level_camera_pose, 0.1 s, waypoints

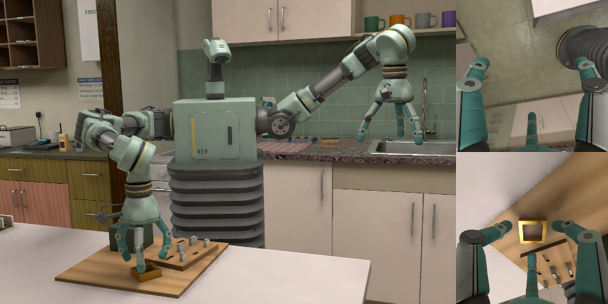R -208 408 1014, 0 100 0, -7 0 100, 75, tips 0 -46 147, 39 23 147, -39 23 146. L 423 173 1200, 0 100 0, -100 0 6, 142, tips 0 82 147, 71 -41 147, -71 -41 147. Camera 463, -1 16 99, 100 3 0
R448602503500600500493500600075t500500500i500500500m500500500 L606543550500600500400500506142t500500500i500500500m500500500

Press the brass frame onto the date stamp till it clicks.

R448608504501600500492500600074
